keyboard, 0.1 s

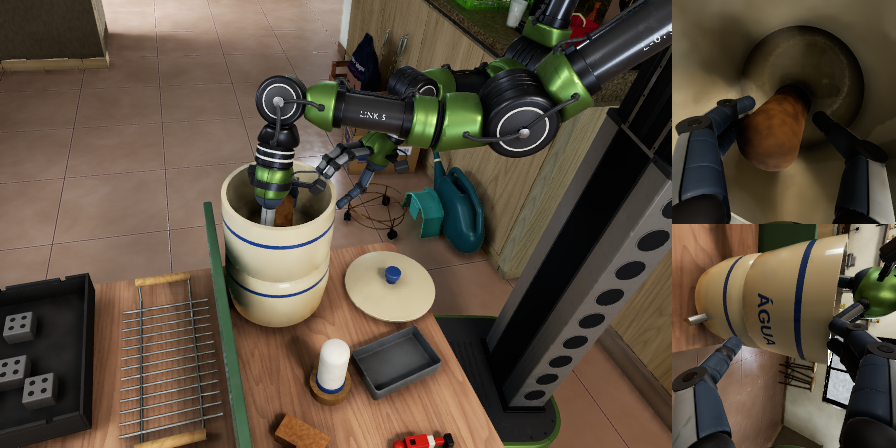R 55 560 733, -70 46 -55, -36 -89 -28, 96, tips 0 -57 146, 12 56 146, -12 56 146. L -47 577 648, 7 96 27, -23 28 -93, 63, tips 0 41 146, 12 -39 147, -12 -40 147. Base. Camera 806, 7 67 74, 100 -10 0

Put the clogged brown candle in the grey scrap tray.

R> x15 L> w1 e12
